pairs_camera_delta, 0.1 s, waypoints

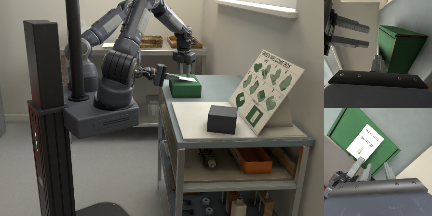R 118 -178 1771, 6 85 52, 78 28 -55, 36. L 80 -162 1832, 96 13 26, -21 92 32, 0. Base. Camera 554, 2 -94 -34

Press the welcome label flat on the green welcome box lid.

R: position x=+4 y=-4 z=-1 rotation rx=-1.9 ry=+7.3 rz=+4.4 | L: position x=+0 y=+0 z=+0 rotation rx=-0.1 ry=+0.2 rz=-0.1 | base forward=+0 left=-1 turn_left=+0.1
